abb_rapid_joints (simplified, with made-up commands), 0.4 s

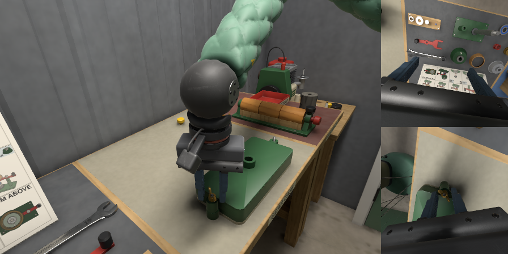R joints 127 -9 -107 106 -58 62 -22, 457 329 60, 0 0 -100, 84 55 0, 30. L joints 16 109 3 106 113 -103 16, 538 659 275, 0 0 -100, 0 100 0, 110. Torso joints 454. Camera 247 567 366, 66 -61 -45, -70 -71 -7
T_ROB_R: MoveAbsJ [126.5,-8.6,-106.9,106.0,-57.9,61.5,-22.2], v10, fine, tool0;
T_ROB_R: g_MoveTo 30.2;
T_ROB_L: MoveAbsJ [16.1,108.8,3.0,105.8,113.0,-103.0,16.2], v10, fine, tool0;
T_ROB_L: g_MoveTo 110.0;
Set_torso [453.7];

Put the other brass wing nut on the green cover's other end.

T_ROB_R: MoveAbsJ [126.7,-6.0,-105.5,106.4,-57.5,63.9,-25.8], v80, fine, tool0;
T_ROB_L: MoveAbsJ [16.0,108.9,3.1,105.8,113.0,-103.0,16.3], v10, fine, tool0;
